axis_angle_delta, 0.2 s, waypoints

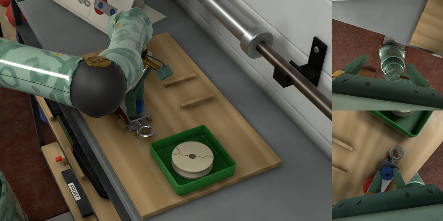R 440 -278 69, 3 -1 -100, -79 -62 -1, 31. L 316 146 201, 0 0 -100, 0 -100 0, 110. Camera 14 -1128 909, 38 64 -67, 86 -50 2

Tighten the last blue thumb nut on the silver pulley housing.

right position: 0.0 0.1 0.0; rotation: 0.07 -0.01 -1.00 30.6; gripper: 0.0
left position: 0.0 0.0 0.0; rotation: -0.22 -0.97 -0.05 0.1
